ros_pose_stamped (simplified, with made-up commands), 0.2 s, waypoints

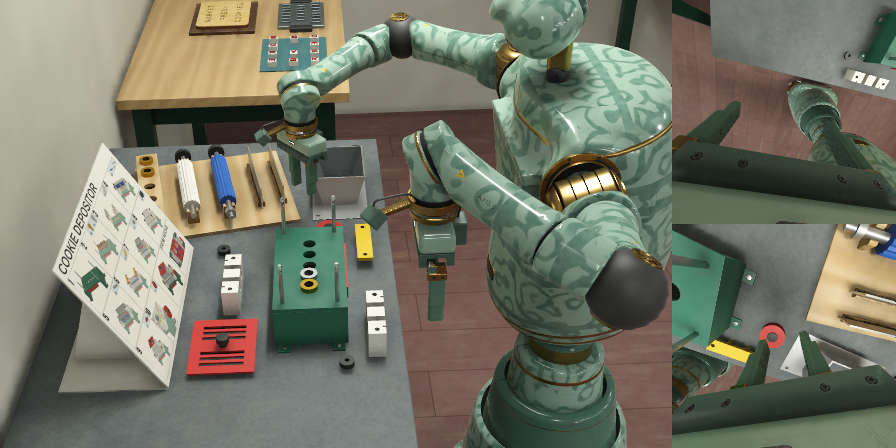R 496 -283 126, -1 1 -100, 61 -79 -1, 41. L 311 341 331, 0 0 -100, 0 -100 0, 110. Base. Camera 458 1362 1125, -1 -83 -56, -100 3 -2
right_pose: {position: {x: 0.4963, y: -0.2829, z: 0.1263}, orientation: {x: -0.947, y: -0.322, z: 0.001, w: 0.005}}
right_gripper: {position: 0.0409}
left_pose: {position: {x: 0.3110, y: 0.3410, z: 0.3309}, orientation: {x: 1.000, y: -0.002, z: -0.002, w: 0.001}}
left_gripper: {position: 0.1100}
base: {forward: 0.0000, left: 0.0000, turn_left: 0.000}

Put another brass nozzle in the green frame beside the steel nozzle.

right_pose: {position: {x: 0.4969, y: -0.2845, z: 0.1254}, orientation: {x: -0.947, y: -0.323, z: 0.002, w: 0.006}}
left_pose: {position: {x: 0.3119, y: 0.3388, z: 0.3314}, orientation: {x: 1.000, y: -0.002, z: -0.003, w: 0.000}}
base: {forward: 0.0105, left: -0.0311, turn_left: 0.061}
